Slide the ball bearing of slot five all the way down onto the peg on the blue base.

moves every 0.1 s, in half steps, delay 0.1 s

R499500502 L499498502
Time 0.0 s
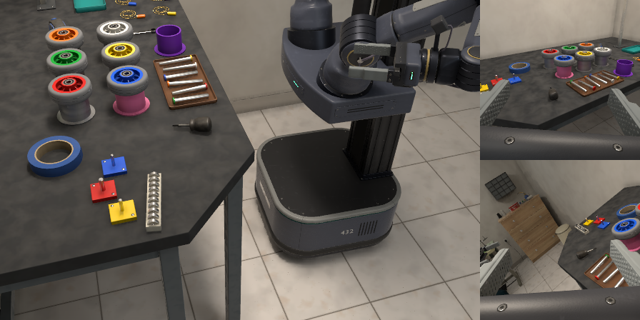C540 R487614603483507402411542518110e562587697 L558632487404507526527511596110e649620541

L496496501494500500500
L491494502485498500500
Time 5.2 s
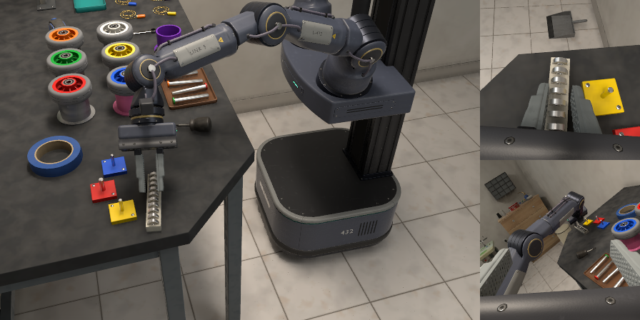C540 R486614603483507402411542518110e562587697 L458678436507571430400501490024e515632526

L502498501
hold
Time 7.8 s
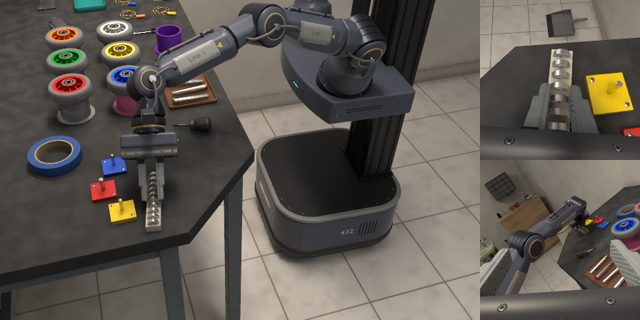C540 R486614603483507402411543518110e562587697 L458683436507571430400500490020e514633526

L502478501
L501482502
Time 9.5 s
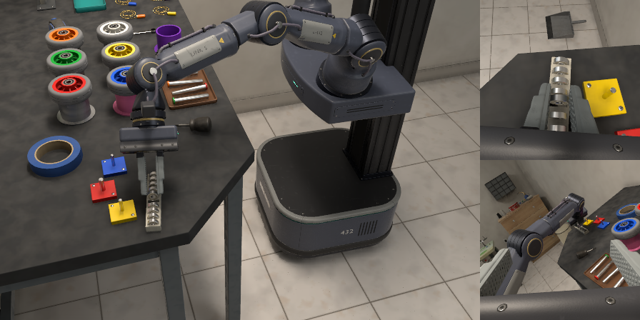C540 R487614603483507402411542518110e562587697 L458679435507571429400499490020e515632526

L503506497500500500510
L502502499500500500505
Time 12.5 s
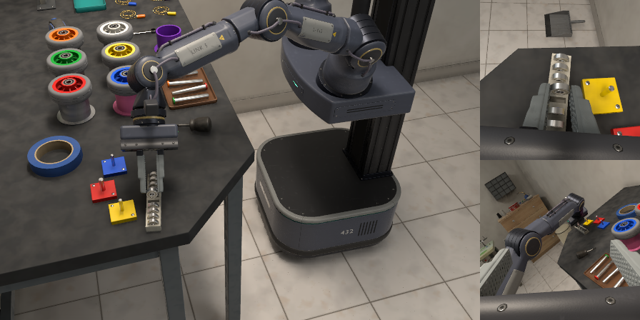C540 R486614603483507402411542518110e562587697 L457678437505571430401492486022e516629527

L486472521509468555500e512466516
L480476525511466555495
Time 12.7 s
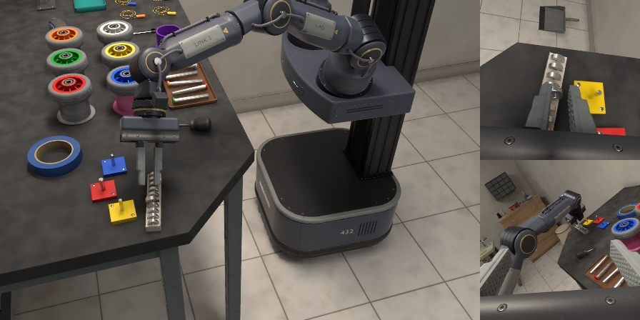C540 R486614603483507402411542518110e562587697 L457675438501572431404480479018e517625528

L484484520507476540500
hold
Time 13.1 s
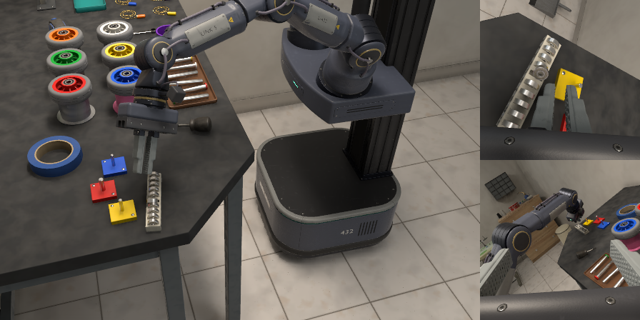C540 R487614603483507402411542518110e562587697 L453671442490575434421453459011e519621531

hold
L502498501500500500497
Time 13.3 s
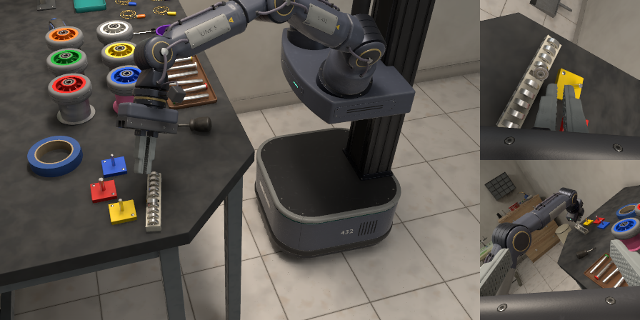C540 R486614603483507402411542518110e562587697 L453671442490575434422453459006e519621531

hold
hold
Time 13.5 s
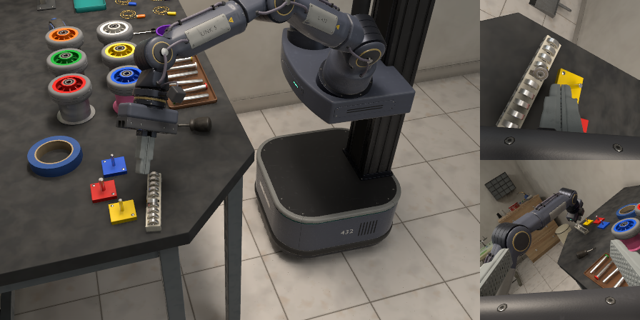C540 R486614603483507402411542518110e562587697 L453671442490575434422453459000e519621531

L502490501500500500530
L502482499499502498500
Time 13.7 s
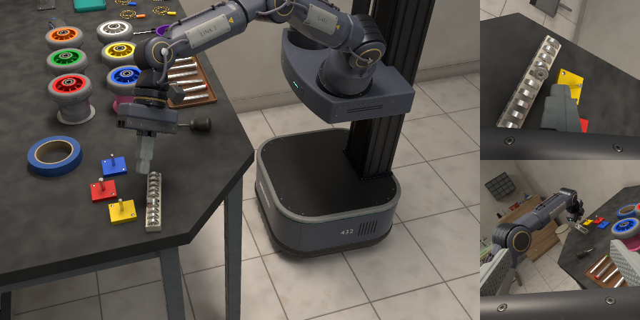C540 R486614603483507402411542518110e562587697 L453671442490575434422453459000e519621531

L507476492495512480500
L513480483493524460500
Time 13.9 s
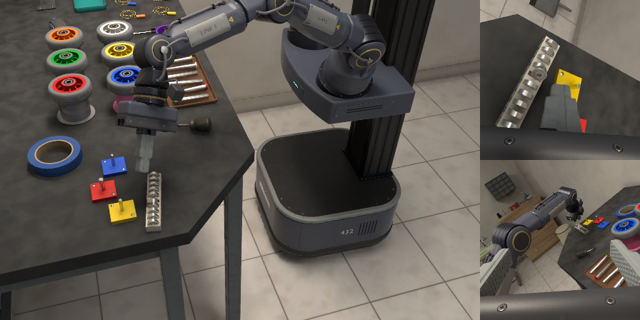C540 R486614603483507402411542518110e562587697 L453669442490575434421454460000e519621531

L519498472492530450500
L522520467492530448500
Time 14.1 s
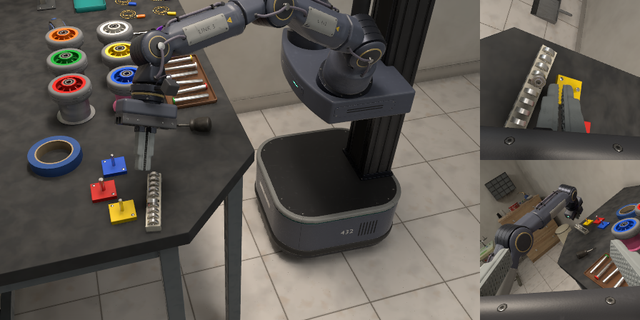C540 R487614603483507402411542518110e562587697 L454667441493574433415461465003e518624529

L518536474494528450500
L511540484495524459500
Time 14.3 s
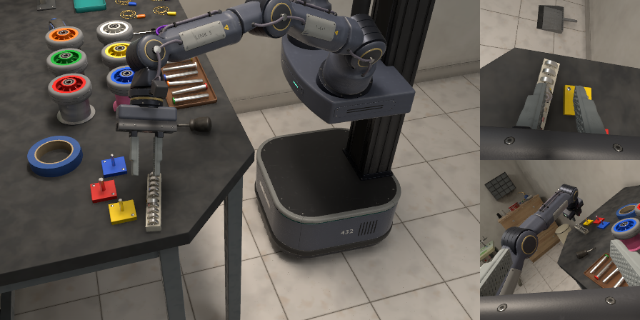C540 R486614603483507402411542518110e562587697 L456669437501573431404481478030e517629526

L506530493498514477500
L504516499
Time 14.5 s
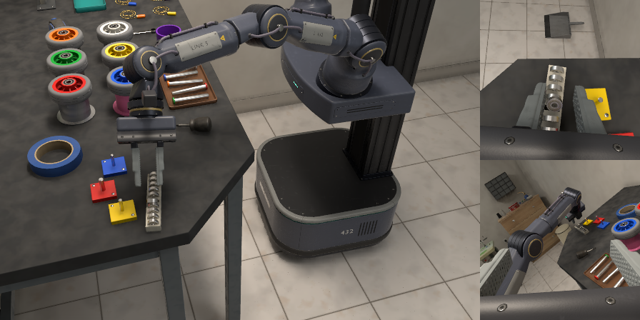C540 R486614603483507402411542518110e562587697 L457673435506571430401496487030e515634524

hold
L501500502
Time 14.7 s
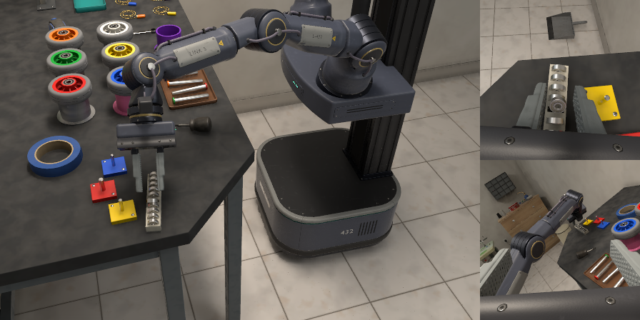C540 R486614603483507402411542518110e562587697 L457676434507571430401500489030e515635524

hold
hold
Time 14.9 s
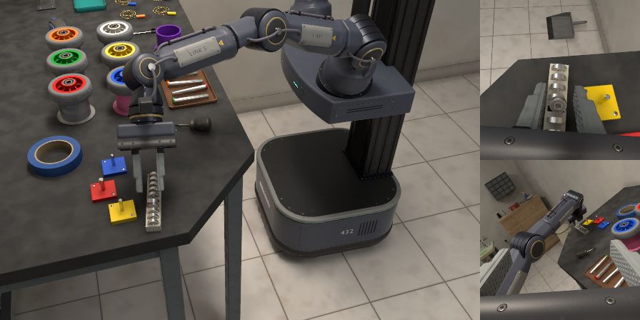C540 R487614603483507402411542518110e562587697 L457676434507571430401500489030e515635524

L501514502498500499500
L501528502
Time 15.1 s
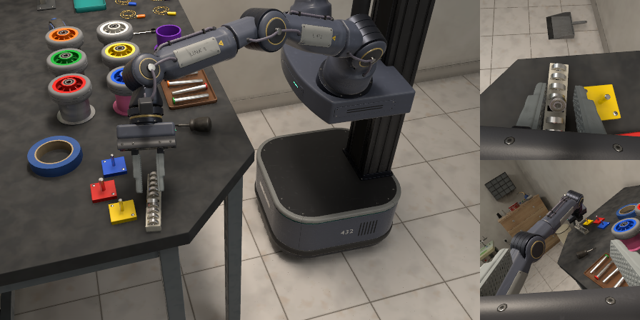C540 R487614603483507402411542518110e562587697 L457676434507571430401500489030e515635524

L501530502
L501522502
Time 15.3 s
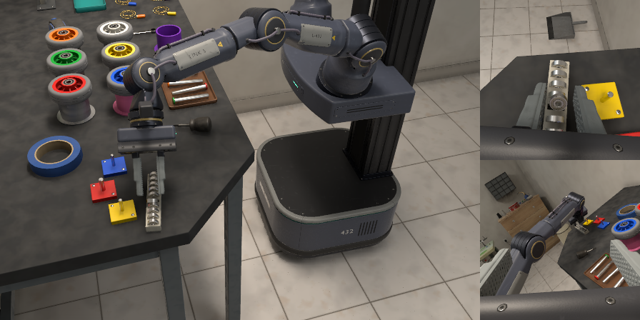C540 R487614603483507402411542518110e562587697 L457679435508570429401500489030e514635525

L501516502
L501510502
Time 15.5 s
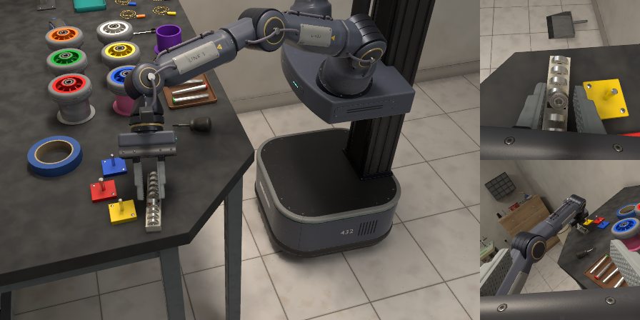C540 R486614603483507402411542518110e562587697 L457682435508570429401500489030e514635525

hold
L502500501
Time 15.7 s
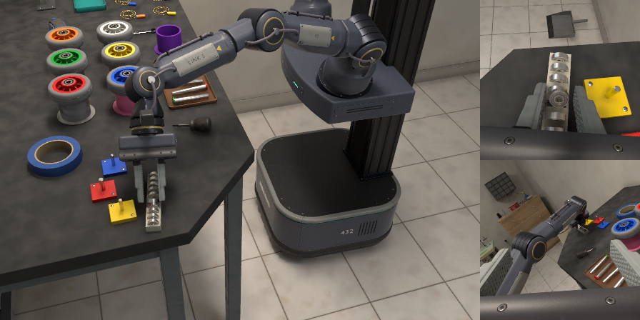C540 R486614603483507402411542518110e562587697 L457683435508570429401500489030e514636525

L502498501500502500495
hold
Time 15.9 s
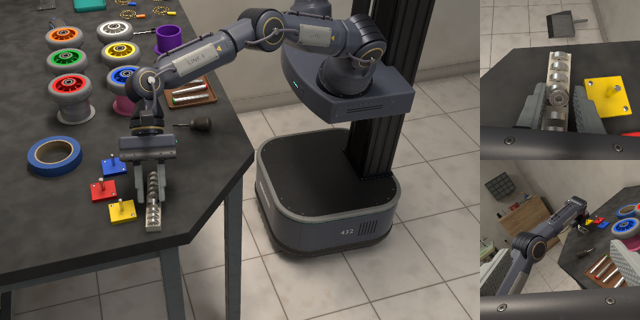C540 R486614603483507402411542518110e562587697 L457683435508570429401500489030e514636525

L501498502500500500500
hold
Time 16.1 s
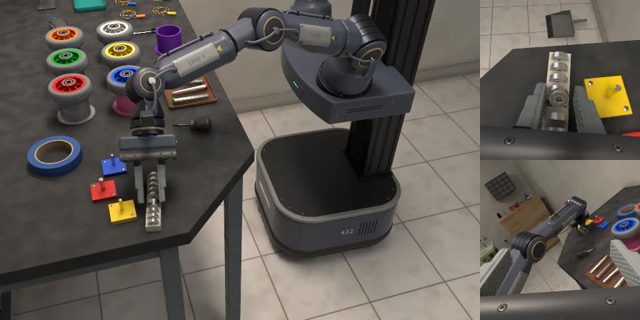C540 R487614603483507402411542518110e562587697 L457683435507570429400500490030e514635526

L502498501500500500495
hold
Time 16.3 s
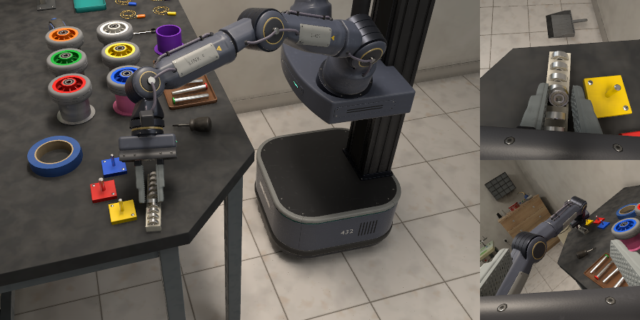C540 R486614603483507402411542518110e562587697 L457683435507570429401500490025e514636526

L502498501500500500495
hold
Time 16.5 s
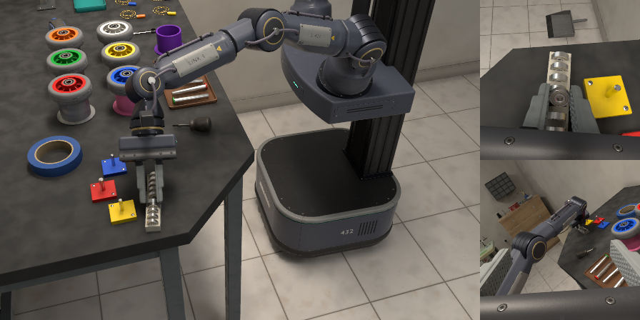C540 R487614603483507402411542518110e562587697 L457683435507570429401500490021e514636525

hold
L503492503
L505482504
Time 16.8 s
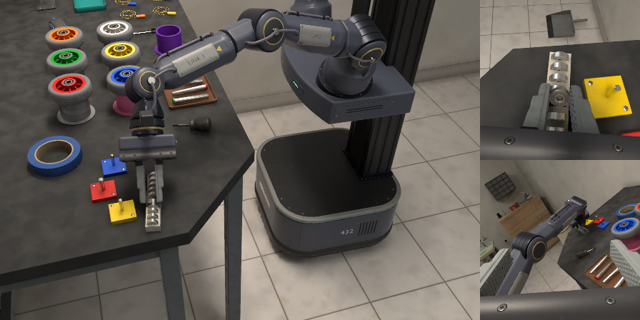C540 R486614603483507402411542518110e562587697 L457683435507570429401500490021e514636525

L510466515502500499500
L515454527507502498500
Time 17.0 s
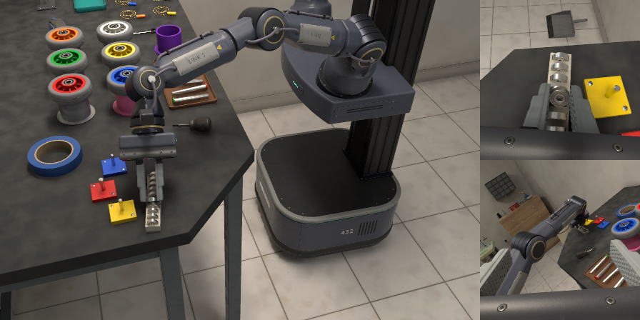C540 R486614603483507402411542518110e562587697 L457682435507570429401500490021e514635526

L520460537518508495500
L526476541529512492500
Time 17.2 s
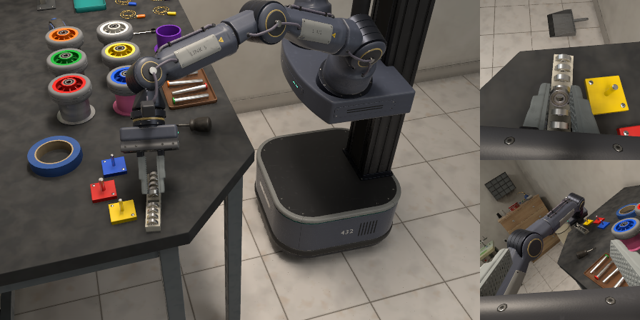C540 R486614603483507402411542518110e562587697 L458679436508571430400501490021e515630527

L528488546534514491500
L529494552533514493500
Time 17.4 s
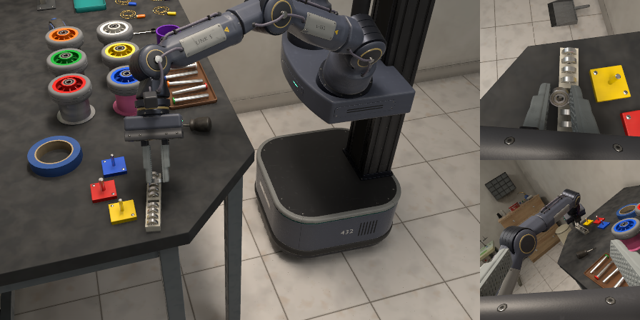C540 R487614603483507402411542518110e562587697 L461675442507578438400505495021e518625527

L531500557533516493500
L533504558533518493500
